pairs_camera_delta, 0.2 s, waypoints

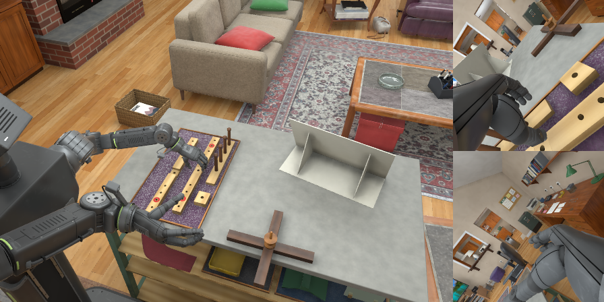R -81 137 777, 89 -31 34, 46 70 -54, 81, tips 13 -10 103, 18 89 104, 3 90 105, -11 90 102, -24 88 86. L -126 70 1501, 21 69 69, -92 -9 37, 50, tips 12 -8 104, 18 -70 105, 3 -71 105, -11 -71 102, -23 -73 92. Base. Camera 1165, -1 -73 -68

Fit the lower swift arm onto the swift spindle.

R: position x=+0 y=+0 z=+0 rotation rx=+0.0 ry=+0.1 rz=+0.0 | L: position x=-53 y=-25 z=+41 rotation rx=-1.6 ry=-1.8 rz=+1.3 grip=-1 thumb thumb_x=+0 thumb_y=+0 thumb_z=+0 index index_x=+0 index_y=+0 index_z=+0 middle middle_x=+0 middle_y=+0 middle_z=+0 ring ring_x=+0 ring_y=+0 ring_z=+0 | base forward=+0 left=+0 turn_left=+0.0
